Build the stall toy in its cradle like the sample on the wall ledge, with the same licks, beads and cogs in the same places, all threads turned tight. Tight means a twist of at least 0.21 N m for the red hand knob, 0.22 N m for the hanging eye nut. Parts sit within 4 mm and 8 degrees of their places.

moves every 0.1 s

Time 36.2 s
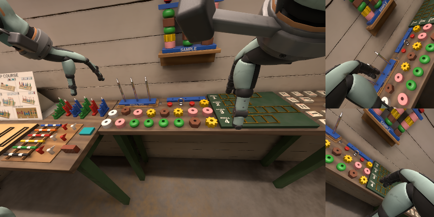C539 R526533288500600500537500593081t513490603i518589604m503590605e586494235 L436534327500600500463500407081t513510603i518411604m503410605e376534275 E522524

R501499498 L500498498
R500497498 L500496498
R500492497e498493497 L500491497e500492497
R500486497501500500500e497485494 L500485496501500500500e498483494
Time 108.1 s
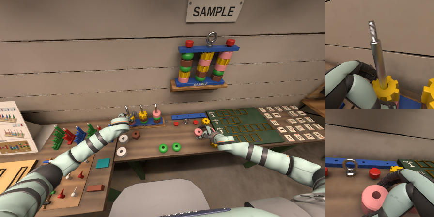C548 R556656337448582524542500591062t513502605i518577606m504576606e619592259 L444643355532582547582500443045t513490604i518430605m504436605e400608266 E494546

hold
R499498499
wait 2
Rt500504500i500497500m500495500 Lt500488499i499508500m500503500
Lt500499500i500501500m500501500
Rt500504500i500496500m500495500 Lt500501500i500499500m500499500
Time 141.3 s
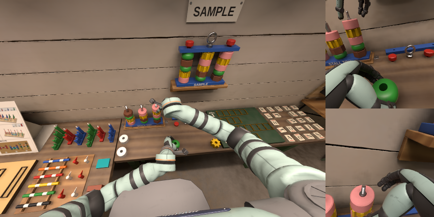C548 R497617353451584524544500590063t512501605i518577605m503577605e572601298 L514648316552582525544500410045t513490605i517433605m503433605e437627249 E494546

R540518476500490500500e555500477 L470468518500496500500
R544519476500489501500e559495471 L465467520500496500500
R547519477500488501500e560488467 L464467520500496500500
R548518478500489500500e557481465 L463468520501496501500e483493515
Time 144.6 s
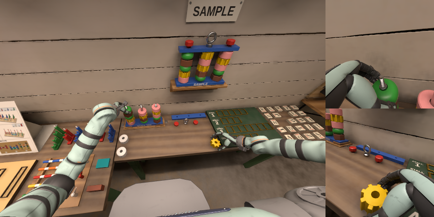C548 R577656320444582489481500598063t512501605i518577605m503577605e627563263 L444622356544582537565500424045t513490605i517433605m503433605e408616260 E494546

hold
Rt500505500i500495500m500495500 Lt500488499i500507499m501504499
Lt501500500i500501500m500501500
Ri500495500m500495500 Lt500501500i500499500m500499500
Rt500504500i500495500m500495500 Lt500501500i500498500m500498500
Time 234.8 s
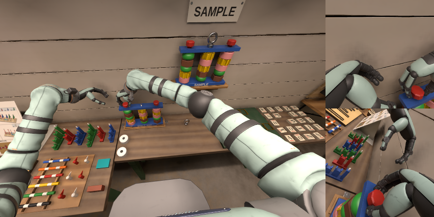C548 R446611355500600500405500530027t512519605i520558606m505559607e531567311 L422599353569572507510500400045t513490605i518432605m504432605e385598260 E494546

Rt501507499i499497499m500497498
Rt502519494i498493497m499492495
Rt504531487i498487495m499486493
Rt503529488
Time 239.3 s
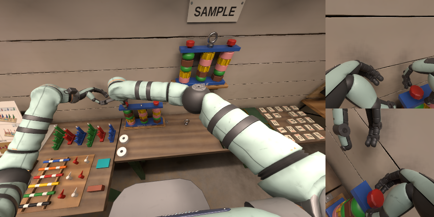C548 R446611355500600500471500596040t511514605i520566605m505566605e525560310 L422599353569572507510500400045t513490605i518432605m504432605e385598260 E494546

R501492498
R502480498t501500500m500499500
R507476496
R515482493500498500500
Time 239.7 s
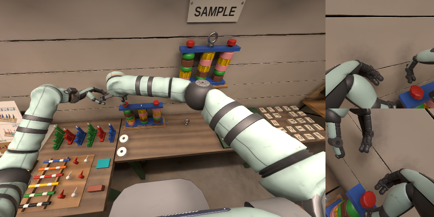C548 R448604354500600501470499596038t512514605i520565605m505565605e527557311 L422599353569572507510500400045t513490605i518432605m504432605e386598260 E494546

R526489489500496500500
R538493484500495500500e544495513
R546496481500494500500
R549499480500493500500
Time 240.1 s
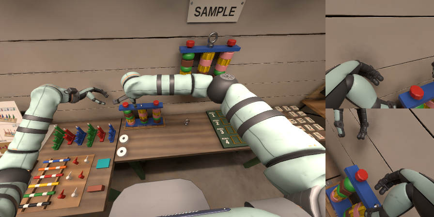C548 R464602348499600502463498593038t512514605i520565605m505565605e545555316 L422599353569572507510500400045t513490605i518432605m504432605e385598260 E494546

R550502480500493500500
R550506481499493500500
R550510484499492500500
R550515489500492500500
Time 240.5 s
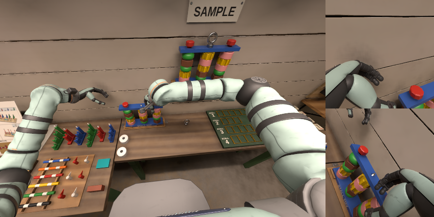C548 R485606341498600502452497588038t512514605i520565605m505565605e569557316 L422599353569572507510500400045t513490605i518432605m504432605e385598260 E494546

R549519493500492500500
R548522498500492500500
R547525503500492500500
R545526507500492500500
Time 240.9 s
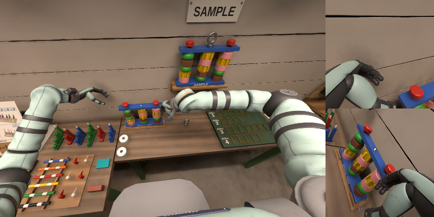C548 R505616341497600502442496581038t512514605i520565605m505565605e590563308 L422599353569572507510500400045t513490605i518432605m504432605e385598260 E494546

R542527511500493500500
R540528514501493500500
R539529516501493500500
R539529517501493500500
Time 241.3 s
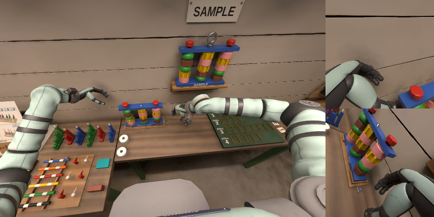C548 R523629348497600503433496575038t512514605i520565605m505565605e603566299 L422599353569572507510500400045t513490605i518432605m504432605e385598260 E494546

R538529517500493500500e510499492
R535528517500494500500e505498496
R529524515501495500500e501500499
R522517511501496500500
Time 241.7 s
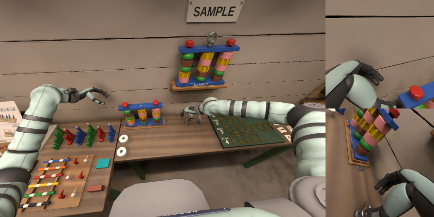C548 R536641355496600503427495568038t512514605i520565605m505565605e606566296 L422599353569572507510500400045t513490605i518432605m504432605e385598260 E494546

R514510506501497500500
hold
hold
R500498499
hold
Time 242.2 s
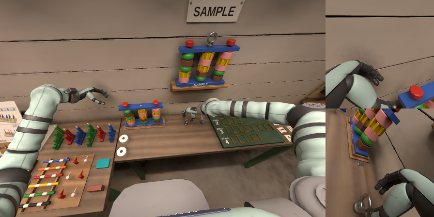C548 R539643356496600504426495567038t512514605i520565605m505565605e606566296 L422599353569572507510500400045t513490605i518432605m504432605e385598260 E494546

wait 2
R499499499
R499500500
hold
R499499499
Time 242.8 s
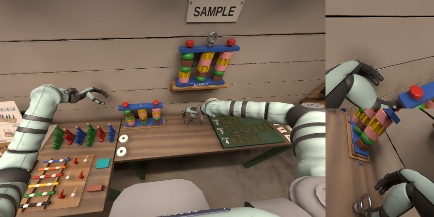C548 R539644356496600503426495567038t512514605i520565605m505565605e606566296 L422599353569572507510500400045t513490605i518432605m504432605e385598260 E494546

hold
hold
R500508498
R500518499
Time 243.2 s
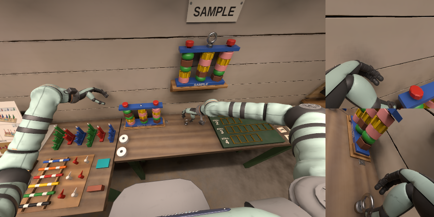C548 R539647356496600503426495567038t512514605i520565605m505565605e605567297 L422599353569572507510500400045t513490605i518432605m504432605e385598260 E494546

R500522499
R501522499
R501520499
R500517499
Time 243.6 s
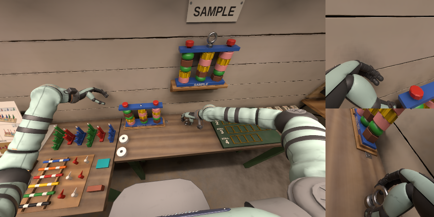C548 R539656356496600503426495567038t512514605i520565605m505565605e602573297 L422599353569572507510500400045t513490605i518432605m504432605e385598260 E494546

R500509499
R500502498
hold
hold
Rt501503500i500497500m500497500 Li500499500m500499500
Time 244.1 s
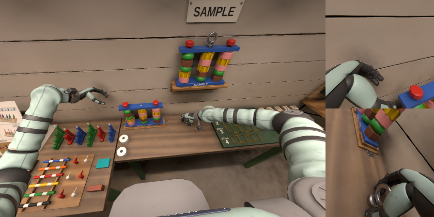C548 R539657357496600503426495567038t512514605i520565605m505565605e602575297 L422599353569572507510500400046t513490605i518432605m504432605e385598260 E494546

Rt501505500i500495500m500495500
Ri500495500m500495500
Rt501505500i500495500m500495500
R500501499t501506500i500495500m500495500
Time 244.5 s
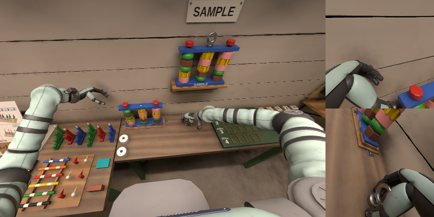C548 R539657357496600503426495567031t512515605i520558605m505558605e602575298 L422599353569572507510500400046t513490605i518431605m504431605e385598260 E494546

Ri500495500m500495500
Rt501506500i500495500m500495500
Rt501507500i500495500m500495500
Rt501507500i500494500m500495500
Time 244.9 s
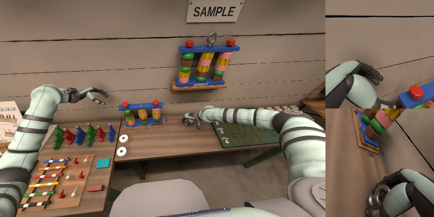C548 R539657357496600503426495567022t512518605i520552606m505553605e602575298 L422599353569572507510500400046t513490605i518431605m504431605e385598260 E494546

Rt501508500i500494500m500495500
Rt501506498i499498499m500499499
Rt501511497i499497498m500497498
Rt502517495i498495497m500495497
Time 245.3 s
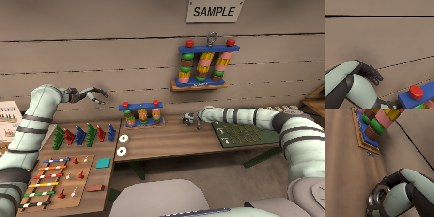C548 R539658357496600503426495567019t512519605i520551605m505551605e602575298 L422599353569572507510500400046t513490605i518431605m504431605e385598260 E494546

Rt502518496i499494498
R499499499i499493498m500494498 L502500499
R497489497500501500500t501516496 L509507498e507508500
R492477494500503500500t501513497i498493498m499495498 L517515497e512514499
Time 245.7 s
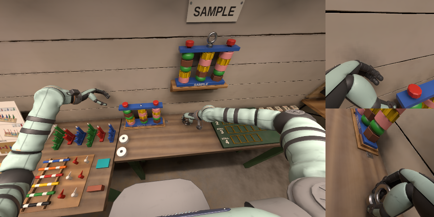C548 R538655356497600503427495568018t512521605i521552605m506552605e602574297 L424602353569572507510500400046t513490605i518431605m504431605e386600259 E494546

R480469487500507500500t501510498i498494498m499495498 L523521499
R470467481500512500500t501511498 L525524502
R464466479501514500500t501513497i499493498 L522521503
R461465479501515501500t501514496i499492497m500494497 L517517502
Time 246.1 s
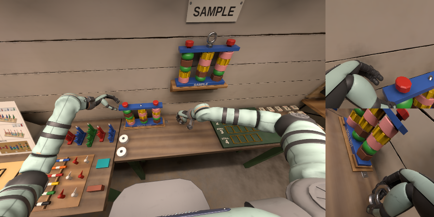C548 R524641348497600504440495580018t512521605i520552605m505551605e603576295 L434612354569572507510500400046t513490605i518431605m504431605e392606260 E494546

R460466479500516501500t501515496 L514514502
R460466480500516500500 L512512501
R459466482500516500500 L507506500
R459467484500517500500e458501524
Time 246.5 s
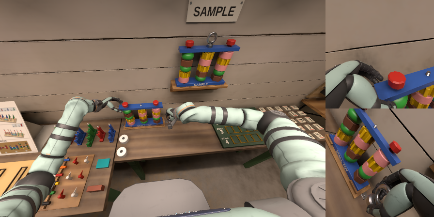C548 R506627340498600505461495592018t512521605i520552605m505551605e592580301 L438616355569572507510500400046t513490605i518431605m504431605e396609260 E494546

R460469487500516500500e453497524
R461471491500515500500
R467475496500514500500
R472479501500513500500
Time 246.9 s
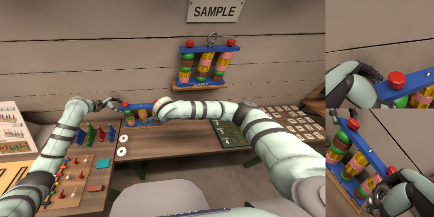C548 R491615338499600505482495598018t512521605i520552605m505551605e573578310 L438616355569572507510500400046t513490605i518431605m504431605e396609260 E494546

R471480507500513500500
R470481512500514500500
R473484515500513500500
R477488517501511500500
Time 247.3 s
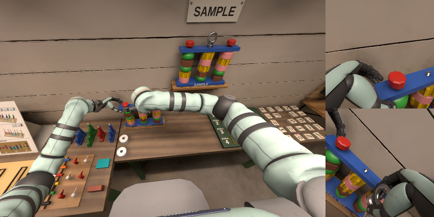C548 R478609344500600504502496600018t512521605i520552605m505551605e554574314 L438616355569572507510500400046t513490605i518431605m504431605e396609260 E494546

R477490524501512500500
R476490529501513500500
R480492527501511500500
R486494521501508501500
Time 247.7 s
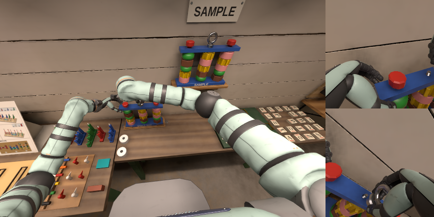C548 R468606355502600504519495598018t512521605i520552605m505551605e538568313 L438616355569572507510500400046t513490605i518431605m504431605e397609260 E494546

R494496511501504501500
R500498503
hold
hold
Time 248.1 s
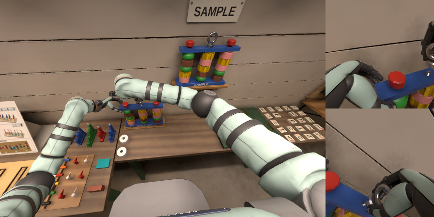C548 R467605357501600505521495598018t512521605i520552605m505551605e534567312 L439616355569572507510500400046t513490605i518431605m504431605e396609260 E494546

hold
hold
hold
R502498499
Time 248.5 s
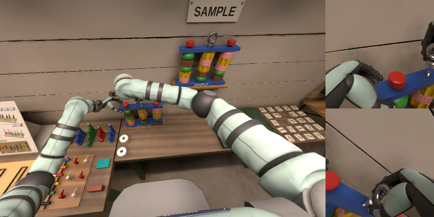C548 R467605357501600505521495598018t512521605i520552605m505551605e534567312 L438616355569572507510500400046t513490605i518431605m504431605e397609260 E494546

hold
hold
hold
hold
R501504499t500515496
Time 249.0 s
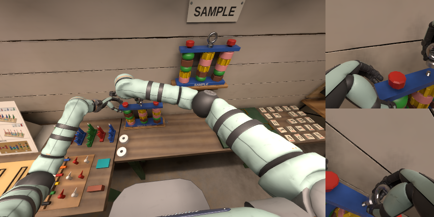C548 R467605357501600505521495598018t512521605i520552605m505551605e534567312 L438616355569572507510500400046t513490605i518431605m504431605e396609260 E494546

R502509500499501501500
R502509501
R502506500
R502505499
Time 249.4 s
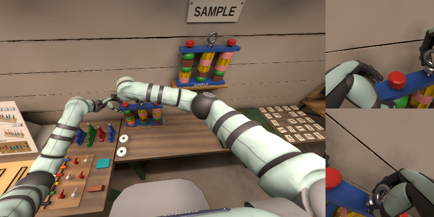C548 R467610358501600504522496597018t511521605i520551605m505551605e534569312 L438616355569572507510500400046t513490605i518431605m504431605e396609260 E494546

R502504499500501500500
R501502499500506500500
R501499498500512500500
R502499498500515500500
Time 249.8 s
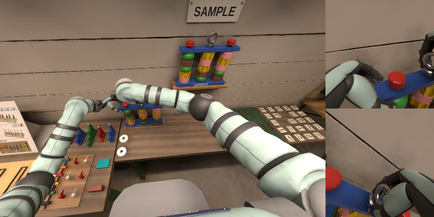C548 R467611358501600504531496595018t510521604i520552605m505552605e531570311 L438616355569572507510500400046t513490605i518431605m504431605e396609260 E494546

R502499499501515500500
R502499499501515500500
R502499498500515500500t504514497i499493498
R502499498500509500500
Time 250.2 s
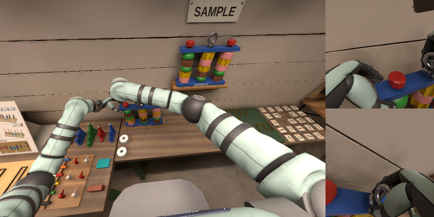C548 R468611358502600504552496585018t510521604i520551605m505552605e525569308 L439616355569572507510500400046t513490605i518431605m504431605e397609260 E494546

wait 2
Rt502511497i499494498m500495498
Rt501504499i499498499m500498499
Rt500499500i500501500m500501500
Rt500499500i500501500m500501500
Rt500498500i500502500m500502500
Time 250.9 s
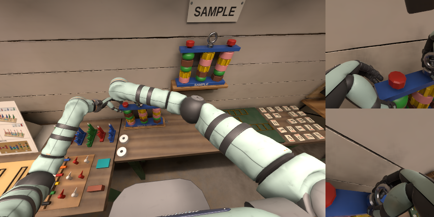C548 R468611358502600504554496584022t511519604i521553605m505553605e524569308 L439616355569572507510500400046t513490605i518431605m504431605e397609260 E494546

Rt500498500i500502500m500503500
Rt500495500i500507500m500507500
Rt501492500i500511500m500511500
Rt502495500i499510500
hold
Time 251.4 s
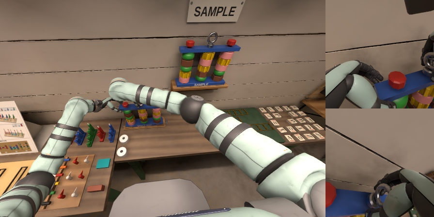C548 R468612358502600504554496584038t512513605i521563605m505563605e524569308 L439616355569572507510500400046t513490605i518431605m504431605e397609260 E494546

Rt501500500
hold
R501496499
R501486499e499490502
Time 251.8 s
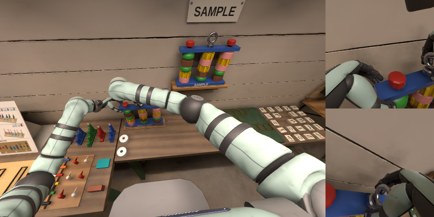C548 R467610358502600504554496584040t512513604i520566605m505565605e524569308 L438616355569572507510500400046t513490605i518431605m504431605e397609260 E494546

R502476499
R502477498500499500500
R502484496499497500500
R502490497499493500500
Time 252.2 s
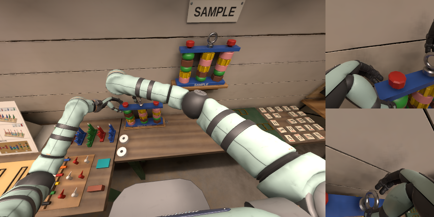C548 R468603357502600503551496586040t512513604i520566605m505565605e525565309 L439616355569572507510500400046t513490605i518431605m504431605e397609260 E494546

R502493497498489500500
R502495497497486500500
R502495497497483500500
R502494497497483500500
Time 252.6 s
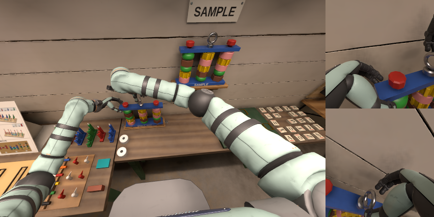C548 R468601357502600500530500595040t512513604i520566605m505565605e531565312 L439616355569572507510500400046t513490605i518431605m504431605e397609260 E494546

R502494496497483500500
R502494496497483500500
R502495497497483501500
R502495497497482501500
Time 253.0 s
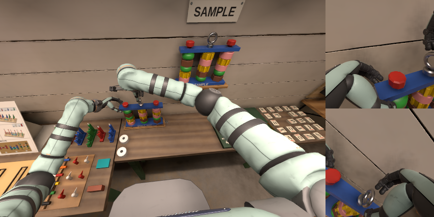C548 R468599355502600496504504600040t512513604i520566605m505565605e537566313 L438616355569572507510500400046t513490605i518431605m504431605e397609260 E494546

R502494496497482500500
R502494496497483500500
R502495496496483500500
R502495497496483500500
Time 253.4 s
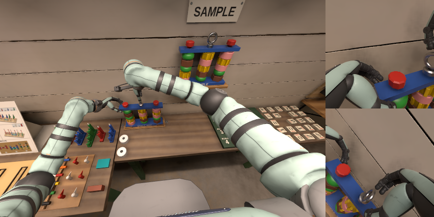C548 R468597354504600491477509597040t512513604i520566605m505565605e542567314 L438616355569572507510500400046t513490605i518431605m504431605e396609260 E494546

R502495497497483500500
R502495496497484500500
R502495496497485500500
R501496497498488500500
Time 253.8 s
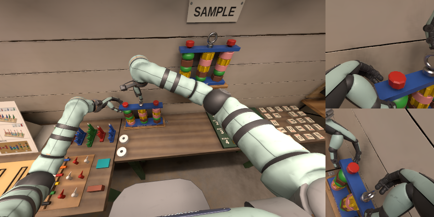C548 R469596353507599489455513588040t512513604i520566605m505565605e545567315 L438616355569572507510500400046t513490605i518431605m504431605e396609260 E494546

R501496498499491500500
hold
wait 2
Ri500501500
Rt500495501i498507501m499492497
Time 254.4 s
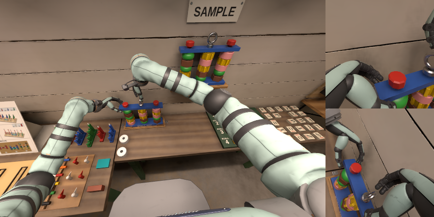C548 R468595353507599488450514586041t512512605i520566605m505565605e545567315 L438616355569572507510500400046t513490605i518431605m504431605e396609260 E494546

Rt500486501i496515501m499479483
Rt500481499i495519499m500474468
Rt501483498i495515498m501482464
hold
